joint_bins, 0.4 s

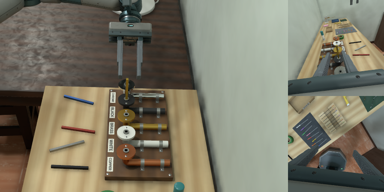R joints 108 10 -83 80 -73 102 -107, 602 21 249, 0 0 -100, 0 -100 0, 128. L joints 101 119 -100 88 150 -77 -85, 332 667 136, 65 -65 -41, -71 -71 -1, 42. Torso joints 573. Camera 1007 -49 922, -49 57 -66, 72 69 6

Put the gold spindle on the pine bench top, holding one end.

128 128 128 128 128 128 128 255 127 128 128 136 128 134 133 46 128
